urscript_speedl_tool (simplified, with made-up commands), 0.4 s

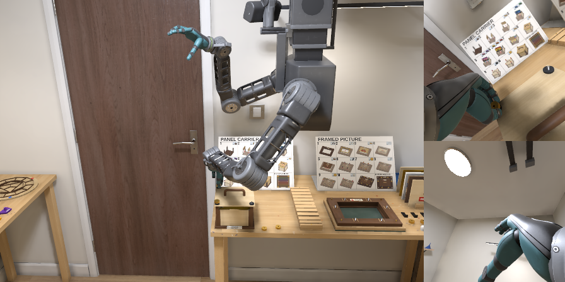R -125 157 1530, -61 34 -71, -48 -88 -1, 96, tips 15 -12 123, 21 106 124, 4 106 125, -13 107 122. L 12 845 1657, -1 100 0, -13 0 -99, 15, tips 17 -34 124, 24 -62 125, 6 -65 124, -10 -41 57. Base. Camera 992, -1 35 94, 100 3 0

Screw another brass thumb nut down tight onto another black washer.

right: speedl(in_tool([0.000, 0.000, 0.000, 0.00, 0.00, 0.00]), a=5)
right: rq_move(0)
right: set_thumb([0.000, 0.000, 0.000])
right: set_index([0.000, 0.000, 0.000])
right: set_middle([0.000, 0.000, 0.000])
right: set_ring([0.000, 0.000, 0.000])
left: speedl(in_tool([-0.002, 0.000, 0.000, -0.01, -0.02, 1.99]), a=5)
left: rq_move(255)
left: set_thumb([-0.005, 0.006, 0.004])
left: set_index([0.000, -0.003, 0.004])
left: set_middle([0.000, 0.000, 0.000])
left: set_ring([0.000, -0.003, -0.003])
set_base([0.000, 0.000, 0.000])
